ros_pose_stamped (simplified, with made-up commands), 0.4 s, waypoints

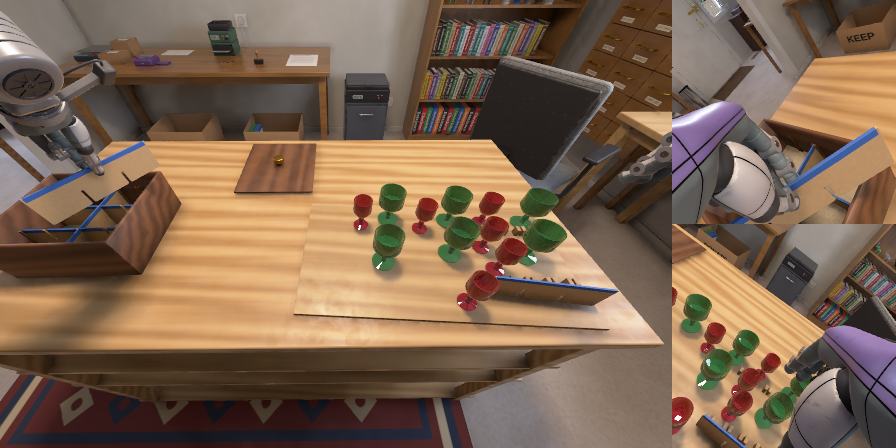R 345 -340 290, 0 0 -100, 100 0 0, 96, tips 15 -12 123, 21 106 124, 4 106 125, -13 107 122. L 551 439 197, 3 5 -100, -53 -84 -6, 0, tips 15 -40 124, 24 -54 125, 6 -54 126, -10 -37 62. Base. Head 0 48. Camera 176 0 457, 67 0 -74, 0 -100 0
right_pose: {position: {x: 0.3449, y: -0.3402, z: 0.2905}, orientation: {x: -0.707, y: -0.707, z: 0.000, w: 0.000}}
right_gripper: {position: 0.0960}
right_thumb: {thumb_x: 0.0149, thumb_y: -0.0120, thumb_z: 0.1231}
right_index: {index_x: 0.0211, index_y: 0.1056, index_z: 0.1242}
right_middle: {middle_x: 0.0039, middle_y: 0.1063, middle_z: 0.1253}
right_ring: {ring_x: -0.0126, ring_y: 0.1067, ring_z: 0.1216}
left_pose: {position: {x: 0.5507, y: 0.4392, z: 0.1973}, orientation: {x: -0.960, y: 0.278, z: -0.010, w: 0.028}}
left_gripper: {position: 0.0000}
left_thumb: {thumb_x: 0.0148, thumb_y: -0.0400, thumb_z: 0.1245}
left_index: {index_x: 0.0237, index_y: -0.0540, index_z: 0.1253}
left_middle: {middle_x: 0.0060, middle_y: -0.0539, middle_z: 0.1256}
left_ring: {ring_x: -0.0098, ring_y: -0.0374, ring_z: 0.0615}
base: {forward: 0.0000, left: 0.0000, turn_left: 0.000}
head: {pan: 0.000, tilt: 0.837}

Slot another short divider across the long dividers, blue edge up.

left_pose: {position: {x: 0.5553, y: 0.4872, z: 0.1884}, orientation: {x: -0.992, y: 0.119, z: -0.004, w: 0.032}}
left_thumb: {thumb_x: 0.0158, thumb_y: -0.0488, thumb_z: 0.1217}
left_index: {index_x: 0.0231, index_y: -0.0494, index_z: 0.1246}
left_middle: {middle_x: 0.0055, middle_y: -0.0494, middle_z: 0.1237}
left_ring: {ring_x: -0.0098, ring_y: -0.0378, ring_z: 0.0616}
base: {forward: 0.0000, left: -0.0002, turn_left: 0.000}
